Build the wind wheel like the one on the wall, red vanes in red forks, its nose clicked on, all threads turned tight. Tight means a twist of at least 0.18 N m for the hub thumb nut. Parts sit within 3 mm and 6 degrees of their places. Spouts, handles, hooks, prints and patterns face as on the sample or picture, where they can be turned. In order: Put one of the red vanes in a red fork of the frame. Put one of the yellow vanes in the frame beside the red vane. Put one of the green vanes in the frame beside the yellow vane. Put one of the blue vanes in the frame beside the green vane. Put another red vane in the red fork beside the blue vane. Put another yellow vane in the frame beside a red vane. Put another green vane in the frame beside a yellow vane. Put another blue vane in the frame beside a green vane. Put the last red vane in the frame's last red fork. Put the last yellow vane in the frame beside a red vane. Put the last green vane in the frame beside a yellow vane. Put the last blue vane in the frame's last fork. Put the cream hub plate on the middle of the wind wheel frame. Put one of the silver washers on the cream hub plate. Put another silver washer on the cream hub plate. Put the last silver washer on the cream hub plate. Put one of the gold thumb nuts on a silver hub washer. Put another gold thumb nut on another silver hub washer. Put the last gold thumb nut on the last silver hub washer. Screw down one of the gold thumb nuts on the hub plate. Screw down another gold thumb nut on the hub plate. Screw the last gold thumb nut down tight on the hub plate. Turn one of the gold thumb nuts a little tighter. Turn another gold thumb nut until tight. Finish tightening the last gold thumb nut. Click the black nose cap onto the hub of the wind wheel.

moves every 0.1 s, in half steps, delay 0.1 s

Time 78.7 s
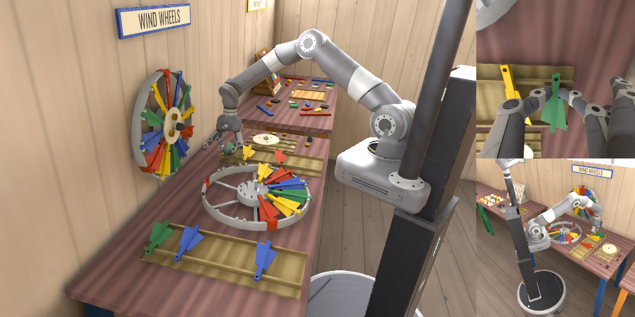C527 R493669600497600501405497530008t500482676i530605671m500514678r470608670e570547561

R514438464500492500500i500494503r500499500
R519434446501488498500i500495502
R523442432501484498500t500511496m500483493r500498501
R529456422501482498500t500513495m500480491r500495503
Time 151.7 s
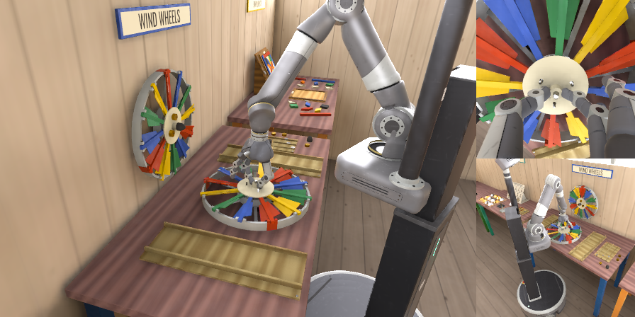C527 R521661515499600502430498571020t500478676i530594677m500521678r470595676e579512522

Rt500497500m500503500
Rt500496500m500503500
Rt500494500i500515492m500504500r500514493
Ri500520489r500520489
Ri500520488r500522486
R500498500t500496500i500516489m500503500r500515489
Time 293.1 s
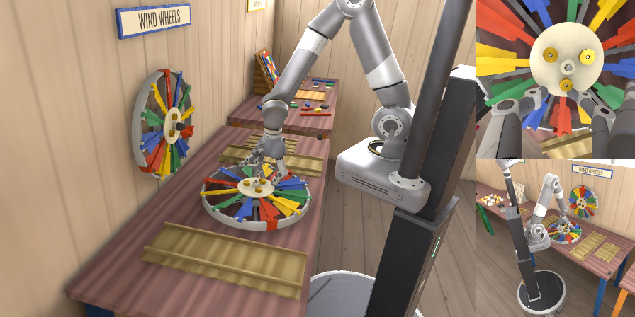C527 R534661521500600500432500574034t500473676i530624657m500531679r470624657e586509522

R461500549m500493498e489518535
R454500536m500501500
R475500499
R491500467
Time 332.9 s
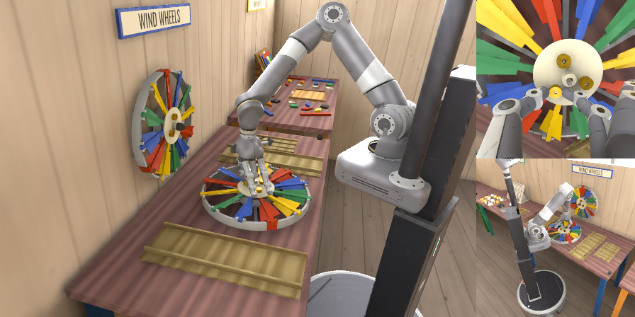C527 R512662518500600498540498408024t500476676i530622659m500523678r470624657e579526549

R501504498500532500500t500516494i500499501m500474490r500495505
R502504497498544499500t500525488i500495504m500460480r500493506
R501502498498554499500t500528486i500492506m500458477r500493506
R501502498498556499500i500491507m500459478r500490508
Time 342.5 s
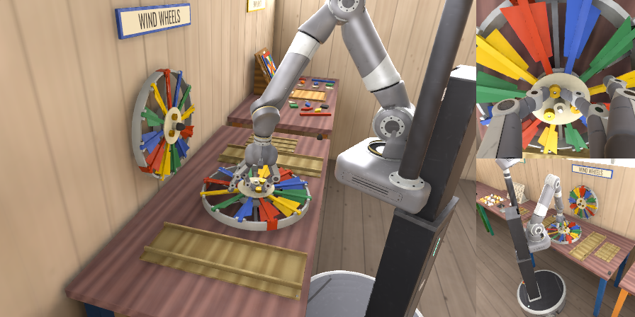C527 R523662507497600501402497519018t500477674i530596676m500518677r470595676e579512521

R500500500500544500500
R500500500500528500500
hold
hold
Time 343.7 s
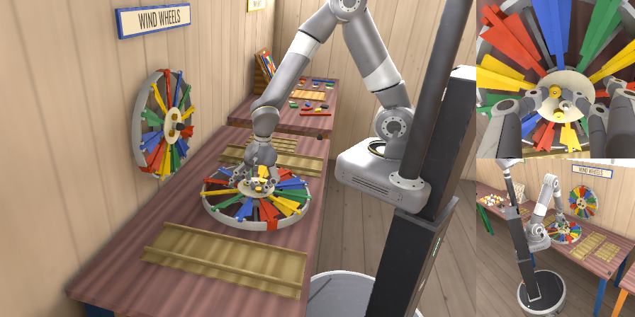C527 R523662507498600501412497547023t500474675i530596676m500521677r470595676e579511517

Rt500498500
hold
R500500500
R500498500t500498500
R500498500500496500500
R500498500500476500500t500499500i500509495m500503500r500510495
R500500500500450500500t500500501i500517490m500504501r500519490
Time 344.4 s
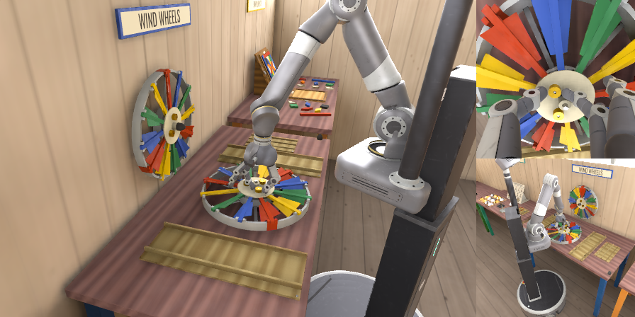C527 R523662507498600501411497546027t500472675i530596676m500522677r470595676e579511517

R500500500500432500500t500500501i500517490r500523486e502506533
R500500500500422500500i500516489
R500500500499418497500t500499501i500513490m500502500r500509492
R501500498499416497500m500501500r500507494
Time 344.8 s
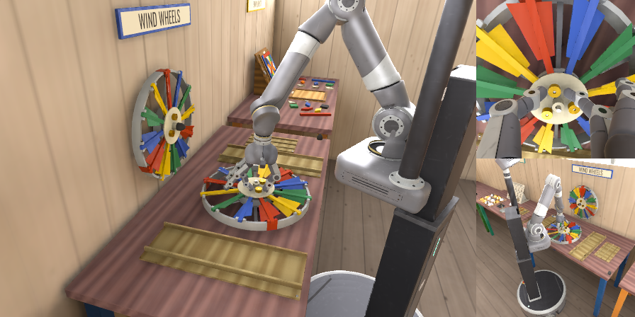C527 R522662507497600500400497499031t500472675i530614665m500526678r470617664e580512523

R500500500500416500500i500506495r500506495
R502500501499420502500t500504500m500495500
R500500500499428502500t500505500
R500502500500442500500t500505500m500495500
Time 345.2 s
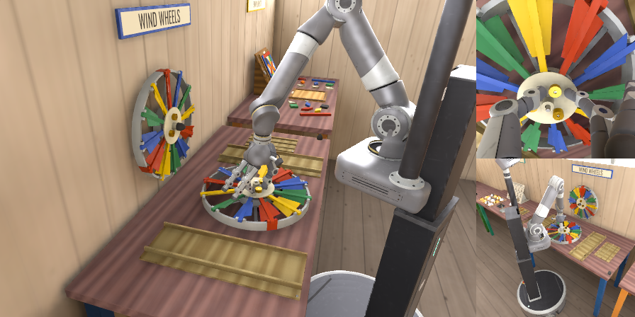C527 R523662507498600499421498439031t500471676i530624658m500526678r470625657e580515530

R500502500500468500500t500505500m500495500
R500502500500492500500t500502500m500499500
R500502500500516500500t500510497i500497502m500483494r500498501
R498502499500532500500t500521491i500493506m500467484r500495504
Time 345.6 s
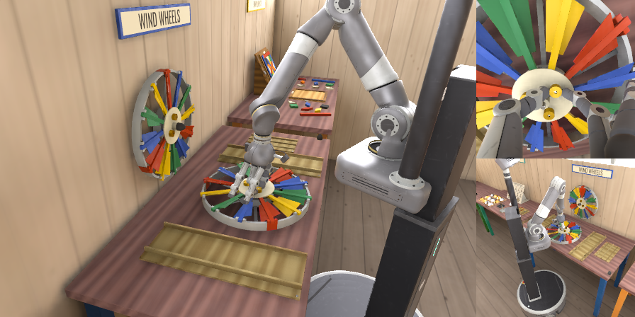C527 R523662507498600498441498420023t500476676i530624657m500522679r470625657e581516533

R498502499500544500500t500529486i500493506m500456475r500493506
R500502500500552500500i500492506m500459476r500492506
R500500500499554502500t500529486i500492506m500458476r500492506
R501500498499552502500t500528487i500492506r500492506
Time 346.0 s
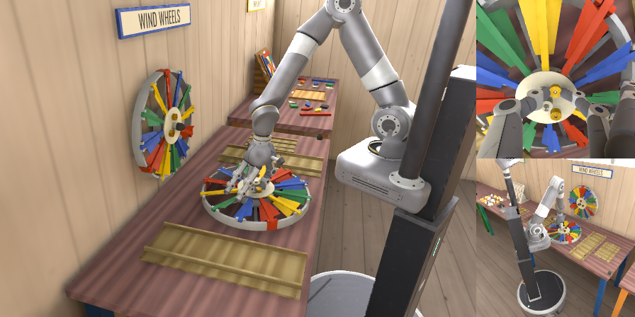C527 R522662507498600499419498442018t500478675i530617664m500519677r470618663e580515530

R500500500500548500500i500492505r500492505
R498500499500538500500i500492505r500492505
R498500499499522502500i500492505r500492505
Ri500492504r500492505
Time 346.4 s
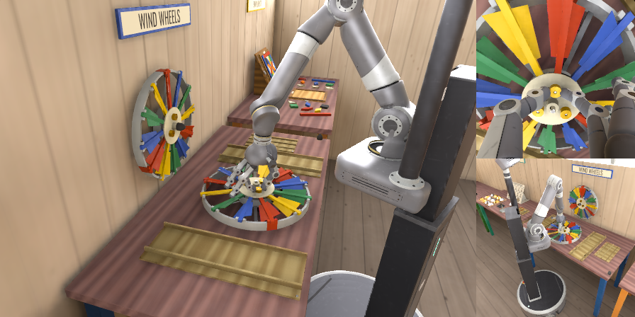C527 R523662507498600500404498473018t500478675i530607670m500519677r470607670e580513526

Ri500494503r500492504
R498500499500500500500
Ri500496502
Ri500496502r500497501
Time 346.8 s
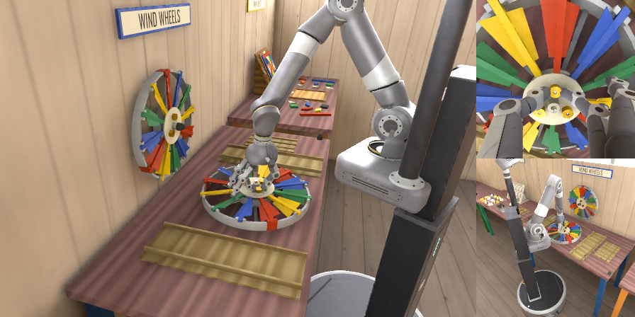C527 R523662507498600500403498476018t500478675i530599674m500519677r470598675e580513525

hold
R498500499500504500500
R498500499500520500500
R498500499500538500500
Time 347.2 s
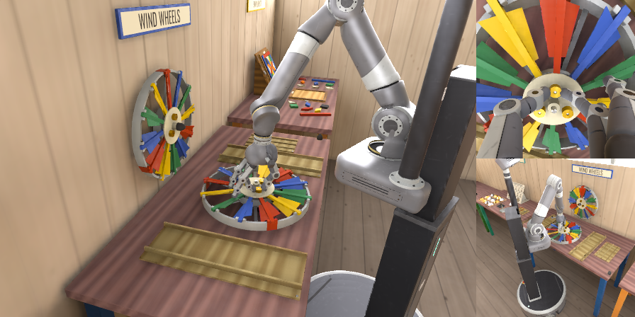C527 R523662507498600500403498478018t500478675i530596676m500519677r470595676e580513525

R498500499499546502500
R498500499499544502500e500498488
R498500499500528500500
hold
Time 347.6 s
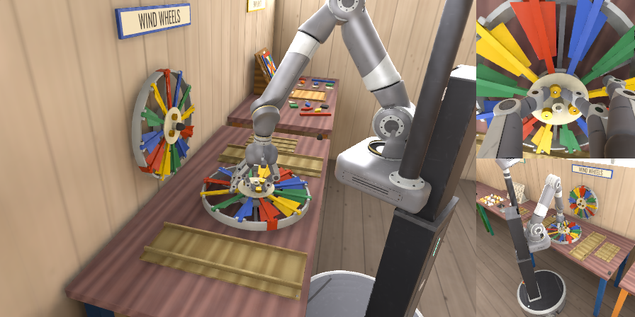C527 R523662507498600500400498508018t500478675i530596676m500519677r470595676e579512522

hold
R498500499501522503500
R498502499502544501500
R498500499500550500500
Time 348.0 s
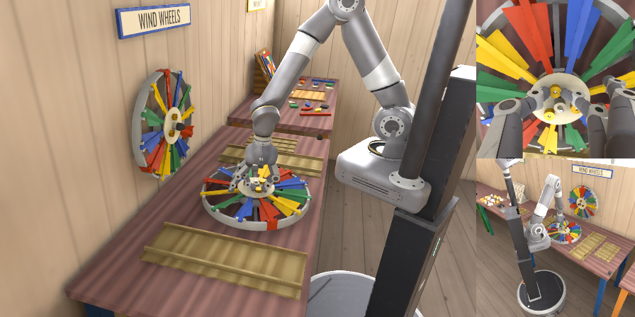C527 R523662507498600501402497518018t500478675i530596676m500519677r470595676e579512521

R498502496499546502500
R497502494499528502500
hold
hold
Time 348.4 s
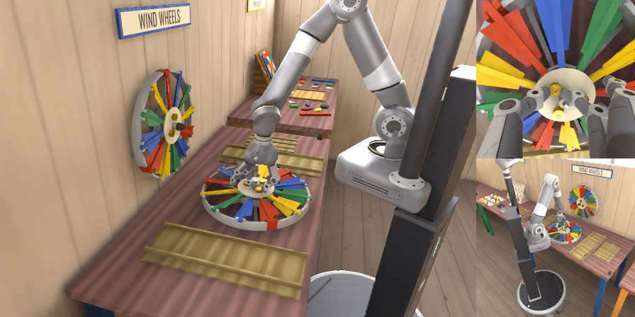C527 R523662508498600501412497547017t500478675i530596676m500518677r470595676e579511518

Rt500522491i500499500m500468484
R495500493t500507497m500488496
R495500493500502500500t500499500i500501500m500501500
R494500494t500498500i500501500m500502500
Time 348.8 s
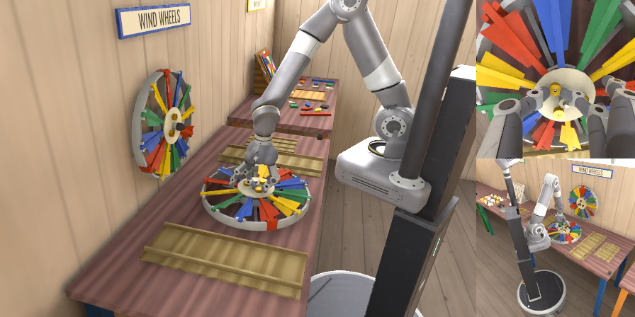C527 R523662508498600501412497547019t500477675i530594676m500519677r470595676e579511518

Rt500497500m500502500
R498500499t500497500m500503500
Rt500497500
hold
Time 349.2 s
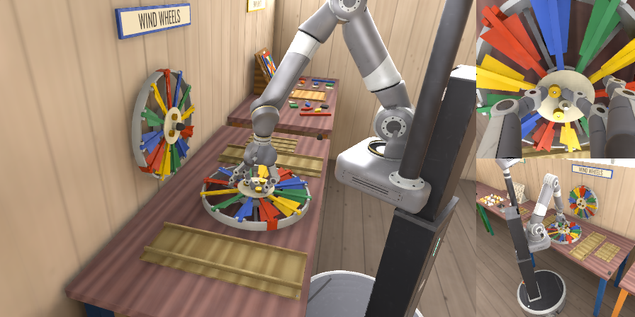C527 R522662507498600501412498547026t500473675i530596676m500522678r470595676e579511518

R500496500t500501500i500508496r500508496
R500486500i500516491m500501500r500516491
R500474500500496500500t500501500i500521487m500501500r500517490
R495466504500482500500i500519487m500501500r500516490
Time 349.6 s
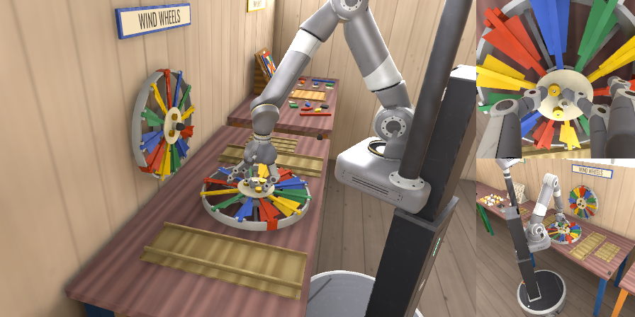C527 R522659507498600501412497547027t500473675i530607671m500524678r470606670e580511517

R490466510500466500500i500512490r500512491
R483478513501448498500i500507494m500501500r500510492
R478492518502434497500i500504496r500507494
R476498518501426498500i500503497r500505496
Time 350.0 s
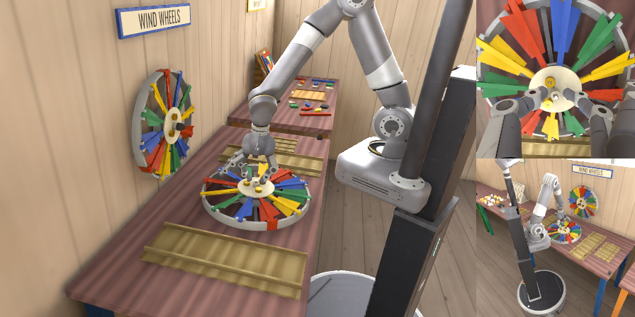C527 R520653509498600501401498517028t500473675i530622659m500524678r470621660e584509520

R475500520501424498500e490520545
R476500521499424497500e488522546
R475500520499424497500e489520540
R473500519501424498500e491522536
